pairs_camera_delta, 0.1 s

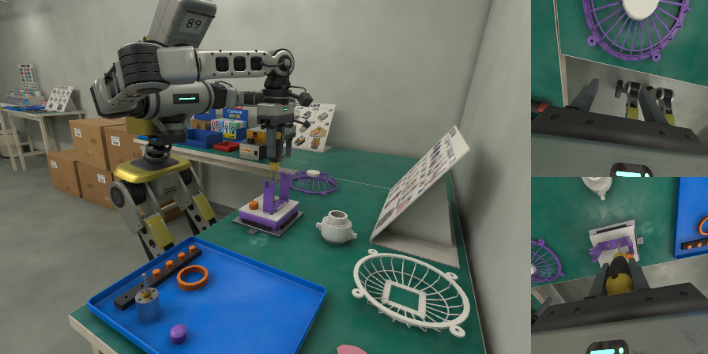R 25 -67 703, -2 95 32, -49 27 -83, 33. L 73 -83 1095, -3 95 33, -51 27 -82, 70. Base. Camera 375, 3 -94 -33

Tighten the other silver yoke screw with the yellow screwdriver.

R: position x=+0 y=+3 z=+1 rotation rx=-0.2 ry=+26.5 rz=+9.2 grip=-33 | L: position x=+0 y=+0 z=-1 | base forward=+0 left=+0 turn_left=+0.0
